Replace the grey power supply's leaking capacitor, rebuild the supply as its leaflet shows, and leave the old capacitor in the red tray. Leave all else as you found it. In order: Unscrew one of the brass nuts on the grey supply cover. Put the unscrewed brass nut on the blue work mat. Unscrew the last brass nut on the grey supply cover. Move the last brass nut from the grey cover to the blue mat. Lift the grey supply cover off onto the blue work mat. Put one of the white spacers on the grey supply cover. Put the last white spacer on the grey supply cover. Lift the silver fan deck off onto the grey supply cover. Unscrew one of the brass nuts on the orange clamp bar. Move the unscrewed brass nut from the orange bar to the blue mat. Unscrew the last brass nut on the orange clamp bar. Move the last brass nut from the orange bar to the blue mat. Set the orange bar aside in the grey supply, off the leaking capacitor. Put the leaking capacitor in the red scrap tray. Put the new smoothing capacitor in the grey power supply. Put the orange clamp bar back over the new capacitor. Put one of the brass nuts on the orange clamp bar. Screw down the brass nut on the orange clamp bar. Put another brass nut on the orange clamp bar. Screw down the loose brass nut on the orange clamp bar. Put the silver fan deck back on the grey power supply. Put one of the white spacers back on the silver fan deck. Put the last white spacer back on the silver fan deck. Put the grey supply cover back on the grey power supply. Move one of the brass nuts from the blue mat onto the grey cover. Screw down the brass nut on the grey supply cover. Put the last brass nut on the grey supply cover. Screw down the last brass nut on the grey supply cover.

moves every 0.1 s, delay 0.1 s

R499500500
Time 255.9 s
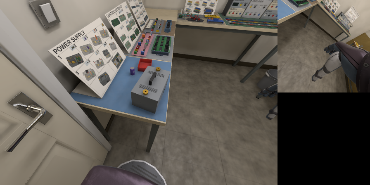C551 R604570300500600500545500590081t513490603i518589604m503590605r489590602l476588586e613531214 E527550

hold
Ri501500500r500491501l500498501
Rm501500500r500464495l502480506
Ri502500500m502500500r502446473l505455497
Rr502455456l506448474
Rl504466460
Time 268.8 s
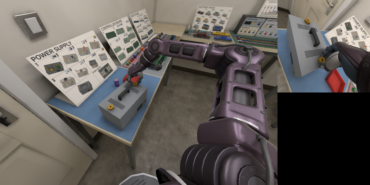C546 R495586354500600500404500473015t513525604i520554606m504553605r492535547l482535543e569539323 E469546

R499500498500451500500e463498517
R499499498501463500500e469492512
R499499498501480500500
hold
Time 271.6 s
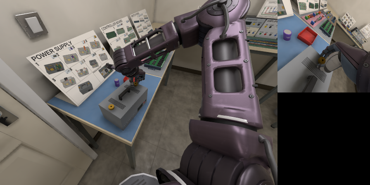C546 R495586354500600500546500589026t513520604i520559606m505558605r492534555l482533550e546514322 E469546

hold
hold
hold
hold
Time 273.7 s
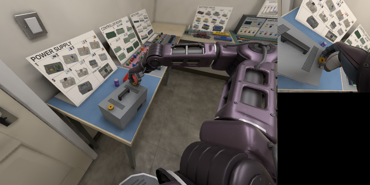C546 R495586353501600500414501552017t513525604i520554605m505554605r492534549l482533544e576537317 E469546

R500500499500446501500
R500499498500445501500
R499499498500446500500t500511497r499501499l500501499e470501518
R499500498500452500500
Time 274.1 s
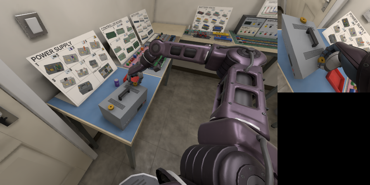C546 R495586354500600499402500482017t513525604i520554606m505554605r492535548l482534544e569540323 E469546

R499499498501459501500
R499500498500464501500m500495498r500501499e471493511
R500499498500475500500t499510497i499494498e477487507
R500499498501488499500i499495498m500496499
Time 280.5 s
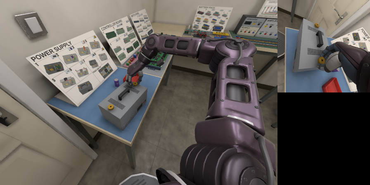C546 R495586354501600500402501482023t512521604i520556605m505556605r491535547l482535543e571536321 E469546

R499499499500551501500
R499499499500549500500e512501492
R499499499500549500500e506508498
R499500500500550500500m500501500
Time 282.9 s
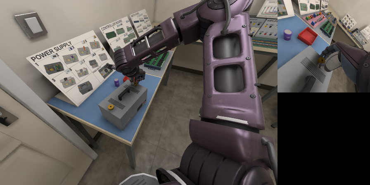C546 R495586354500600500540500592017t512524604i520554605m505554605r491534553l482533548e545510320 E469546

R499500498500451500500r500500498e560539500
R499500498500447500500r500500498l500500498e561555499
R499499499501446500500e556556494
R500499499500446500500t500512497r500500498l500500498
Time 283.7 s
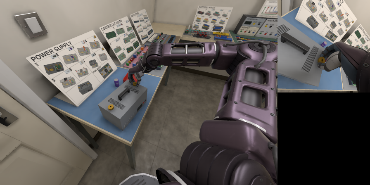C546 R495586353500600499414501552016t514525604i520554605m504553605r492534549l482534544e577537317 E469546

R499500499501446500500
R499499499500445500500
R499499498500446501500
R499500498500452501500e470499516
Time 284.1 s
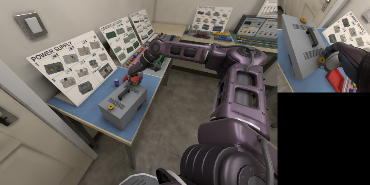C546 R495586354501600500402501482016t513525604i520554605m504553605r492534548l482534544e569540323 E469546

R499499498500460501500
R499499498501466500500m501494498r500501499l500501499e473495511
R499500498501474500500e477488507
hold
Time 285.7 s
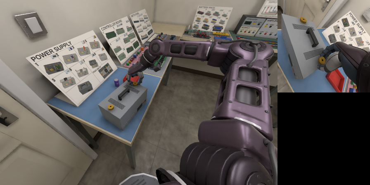C546 R495586353501600500402501518023t513521604i520557605m505557605r492535547l481535543e575535318 E469546

R499499499500550500500e503506499
R499499500500551500500
R499500501500554501500
R499499500501557500500
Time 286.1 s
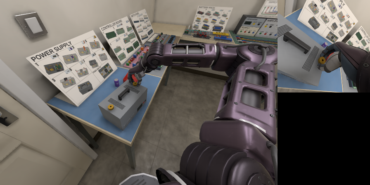C546 R495586353501600499434501576023t513521604i520557605m505557605r492535547l481535543e574535319 E469546

R498499499501559500500e460475516
R498499499500559500500e448460512
R498500500500560500500e436446505
R500499500500555499500e435447497
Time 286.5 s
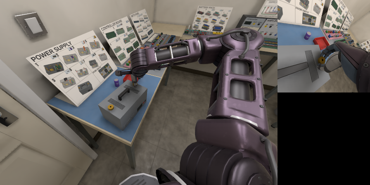C546 R495586353500600499497501600023t513521604i520557605m505557605r492535547l481535543e562527323 E469546

R501497500501535499500
R501498499501515500500e482486496
R501500499500503500500
Ri500501500m500501500r500500501l500500501
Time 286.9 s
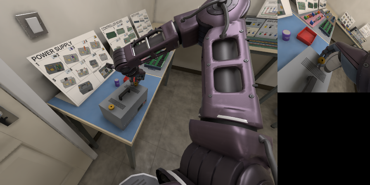C546 R495586354500600500547500588023t513521604i520557605m505557605r492535547l481535543e545513322 E469546

Ri499499500m500499500r500499505l500499503
Rt500504500i499496500m500495500r500499509l501497507
R499499499500499500500m500495500e499496498
Ri501500500m500498500e498494497
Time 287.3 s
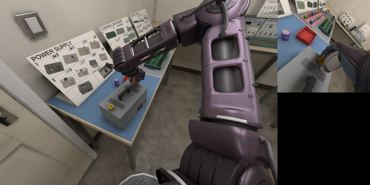C546 R495586354500600500547500588022t513522604i520556605m505556605r492534551l482534546e544512322 E469546

R499499498500498500500i500499499m500499499r500500501
Rt500508498i500496499m500496498r500500498l500501499e499495497
R500499499500498500500t501512496i499493498m500493497l501500498
R500499499500491500500t501512496i499493498m500492497r500500497
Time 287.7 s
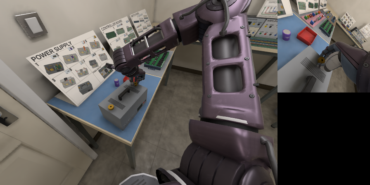C546 R495586353500600500545500589019t513524604i520555605m505555605r492534555l482533549e543510320 E469546

R500499499500480500500t501512496i499492498l501500498
R499499499500466500500t501512497r500500498l500500498e536513499
R499499499500455500500r500500498l500500498e553531500
R499499498500448501500r500500498l500500498e561550500
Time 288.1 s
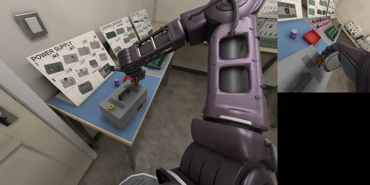C546 R495586354501600499514501599017t514524604i520554605m505554605r492534552l483533547e556515320 E469546

R499499498500446501500e560557496
R500499499501446500500i498494498r500500498l500501498e547551492
R500499499501445500500
R499499499501446500500
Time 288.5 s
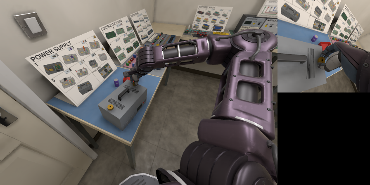C546 R495586353501600499445501583017t514525604i520554605m505554605r492534550l482533545e574534318 E469546

R499499499500447500500r500501498l500501499
R499499499500448500500
R500500499501446501500
R500500498501445501500
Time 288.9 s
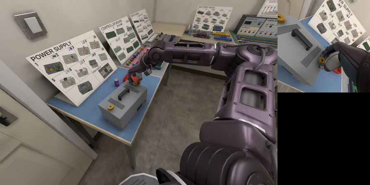C546 R495586354501600499403501526017t514524604i520554605m505554605r492534548l482534543e575538319 E469546

R499499498500445500500t499512496r499501499l500501499
R499499498500449500500
R499499498500457501500e471500515
R499499498500465501500
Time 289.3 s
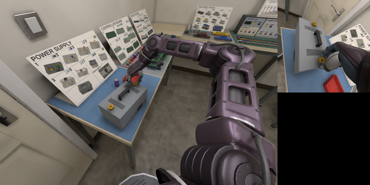C546 R495586353500600500410500457017t514524604i519554605m505554605r491535547l482535543e564540325 E469546

R499499498500470500500e474490509
R499499498500481500500
R500499498501492499500e492490501
hold
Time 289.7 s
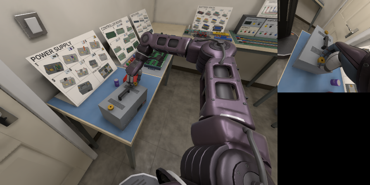C546 R495586353500600499429499429017t514524604i519554605m505553605r491535547l482535542e557537327 E469546

hold
hold
R500499499500502500500t499507498i500497499m500497499
R500499499500508500500t500499500i500499500m500499500
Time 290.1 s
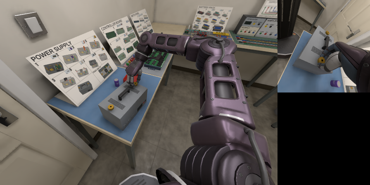C546 R495586354500600500429500429017t514524604i520554605m505553605r491535547l482535542e557536327 E469546

R500499499500526500500t500498500i500502500m500502500
R500499499501545500500t500498500i500502500m500502500
R500499498501556500500
R500499498500558501500
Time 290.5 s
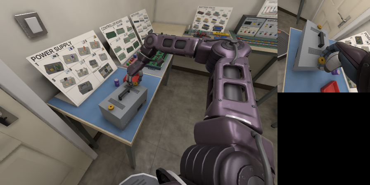C546 R495586354501600500404501473022t513521604i520556605m505556605r491535547l482535542e568536322 E469546

R499499498500555501500
R499499499500551501500
R498499499500549500500m500499499e510500493
R499499499500549500500e504507499
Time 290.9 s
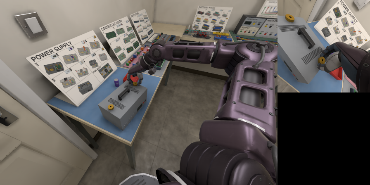C546 R495586353501600500410501543022t513521604i520556605m505556605r491535547l482535542e576535317 E469546

R499499500500551500500
R500499500501555501500
R499499500501558500500
R498499499500559500500i499499500e459472515
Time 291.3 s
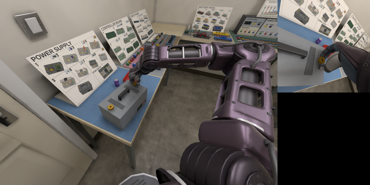C546 R495586353500600499461501592023t513521604i520557605m505557605r491535547l482535542e571534320 E469546

R498500499500559500500e446458512
R499500500500559500500m500499500e436444503
R500499500501553499500e437448496
R501497500501534499500
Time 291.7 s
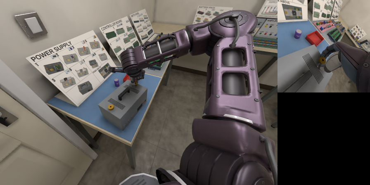C546 R495586353499600499528501596023t513521604i519556605m505557605r491535547l482535542e555521323 E469546

hold
R501499499
hold
hold
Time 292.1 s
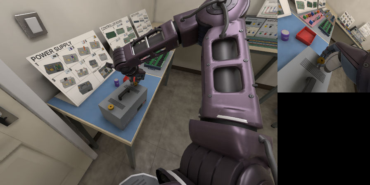C546 R495586354500600500547500588022t514521604i519556605m505556605r491535547l482535542e544513322 E469546

hold
hold
R499500498
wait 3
Rt499504500i501501500m500501500r500498509l500497508e498495498
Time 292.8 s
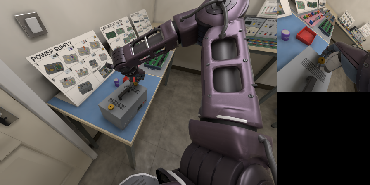C546 R495586353500600500547500588023t514521604i519556605m505556605r491535547l482535542e544513322 E469546

R499500499500499500500
Rr500499507e497492496
R499499499500498500500t500499500
Rt500505499i500497500m500497500r500501499l501501499
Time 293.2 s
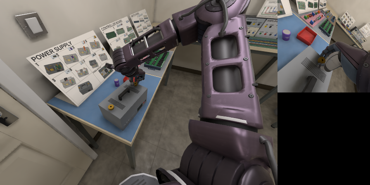C546 R495586354500600500546500589021t513524604i520557605m505557605r491533555l482532550e543511321 E469546

R500499499500497500500t501510497i499495499m500495498r500500498l501500498e502497498
R500499499500487500500t501513496i499494498m500493498r500500497e511499497
R500499499500474500500l501500498
R500499499500461500500t500512497i499494499r500500498l501500498e545522500
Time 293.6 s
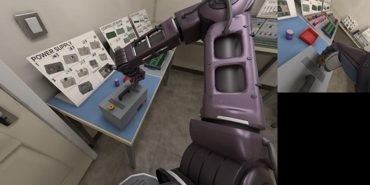C546 R495586353500600499530500596018t513525604i520555604m505556605r492534553l482532548e548511320 E469546

R499499499500452501500r500500498e559540501
R499500499500447501500m500494498r500500498l500500498e562554499
R500499499501445501500r500500498l500500498e556556494
R500499499501446500500e542545491
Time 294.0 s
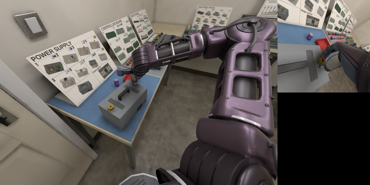C546 R494586353500600499462501592017t513525604i519554605m505556605r492533551l482533546e569529320 E469546

R500500500501446500500r500500498l500501498
R499500500501446500500
R499499500501448500500
R499500500500448500500r500501499l500501499
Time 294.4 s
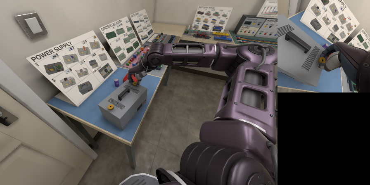C546 R495586353500600500414500552017t513525604i519554605m505555605r492533549l482534544e576536318 E469546

R499500500500446500500
R499500500500444500500
R498500499500446500500
R498500498499453500500t498512496i500495498r500501499l500501499
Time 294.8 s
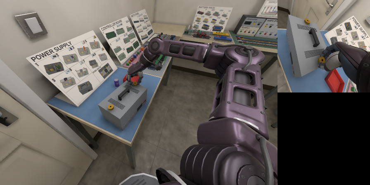C546 R495586354500600501404500473017t514525604i520555605m505555605r492534548l482534543e569540323 E469546

R498500498499461500500e471499514
R498500498500466499500
R498499498500473499500e474486508
R498499497500484499500
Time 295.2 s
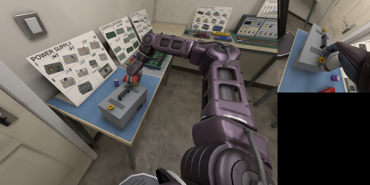C546 R495586354499600500423500436017t513525604i520555605m505555605r492535547l482535542e561540326 E469546

hold
hold
R499499498500502499500t499510497i499497499m500497499r500501500
R499499498500507499500t500504499i500499500m500499500
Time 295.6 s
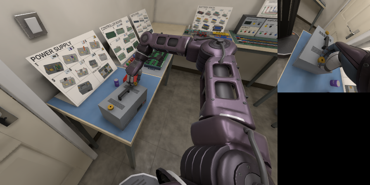C546 R495586354499600500429500430017t513525604i520555605m506554604r492535547l482535542e557537327 E469546

R499499498500525499500t500499500i500501500m500501500r500499500
R499500498500544499500t500498500i500502500m500502500r500499500e534496484
R499499498500555499500
R500499497499556500500
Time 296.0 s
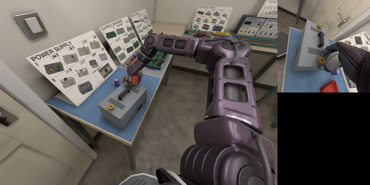C546 R495586354501600500407501464021t513522604i520556605m506556605r492535547l482535542e564537324 E469546

R499499497500554501500
R499499498500551501500i500499500e520498486
R498499498500549501500e512502492
R499499499500549500500e504508499
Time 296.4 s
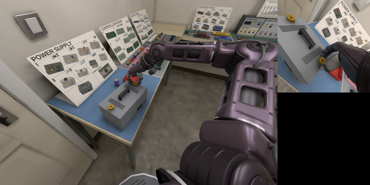C546 R495586353500600500409500542022t513522604i520556605m506557605r492535547l482535542e576535317 E469546

R499500500500550500500
R499500501500554500500
R499499500500558500500
R498499500501559500500e462474515
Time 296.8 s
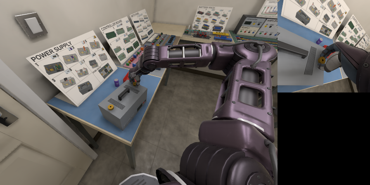C546 R495586353501600499459501591022t513522604i520556605m506558605r492535547l482535542e571534320 E469546

R498499500501560500500m500499499e449460512
R499499500500559500500e437446504
R500499499500555499500e435446496
R501498499501535499500m500499500
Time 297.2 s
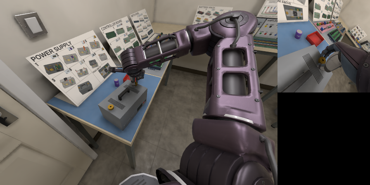C546 R495586353500600499535501594022t513522604i520556605m506557604r492535547l482535542e549516322 E469546

R501498499501515500500
hold
R500499499500501500500
hold
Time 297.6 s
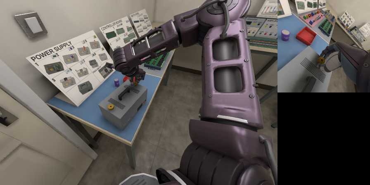C546 R495586353500600500547500588022t513522604i520556605m506557604r492535547l482535542e544513322 E469546

hold
Ri500500501m500500501r500500502l500499502e500497499
R500500499500499500500t500504501i500497501m500501501r500499508l501497508
R500500499500498500500t500504500i499496500e498494497
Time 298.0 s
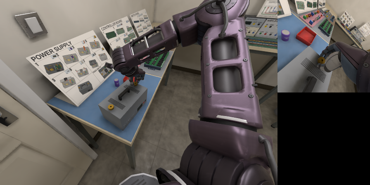C546 R495586354500600500547500588022t513522604i520556605m506557605r492535548l482535543e544513322 E469546

Rt500504500i499494500e498493496
R500499499500499500500i499497499m500498499
R500499499500499500500t500509497i499495498m499495498r500500499l500501499
R500499499500496500500t501514495i499492497m499493497r500500497l500500498e502498498
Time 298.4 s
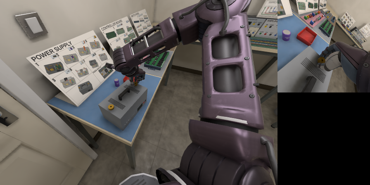C546 R495586354500600500545500589019t513524605i520555606m505556605r492534555l482532550e544511321 E469546

R499499499500487500500t501515495l501500498e510499497
R500499498500475500500t500514496m500495499l501500498
R500499498500461500500r500500498l501500498e544520500
R500499498500451500500r500500498l500500498e559540501
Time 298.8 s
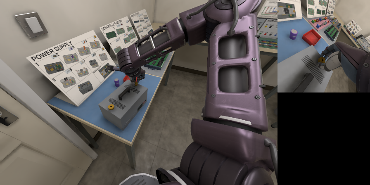C546 R495586354500600500516500599017t514525604i520554605m505556605r492534552l483533547e552513320 E469546

R500499499500447501500m500494498r500500498l500500498e563555499
R500499499500446501500e556558495
R500499500501445500500r500500498l500500498
R500499500501445500500
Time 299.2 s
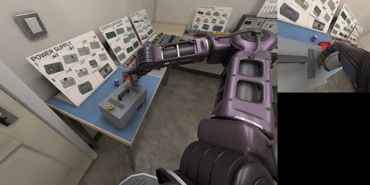C546 R494586353501600499446501584017t514525604i520554605m505555605r492534550l483533545e573533319 E469546

R500499500501447500500
R500499500500447501500t499513496r499501499l500501499e507517499
R499500500500447501500
R499500500500446501500
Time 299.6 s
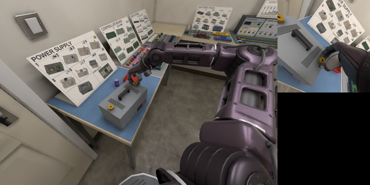C546 R495586353501600500404501527017t514525604i520553605m505555605r492534548l482533544e576539318 E469546

R499499500500446500500
R498499500499446500500r500501499l500501499
R498499499499453500500e468498517
R498499499499461500500
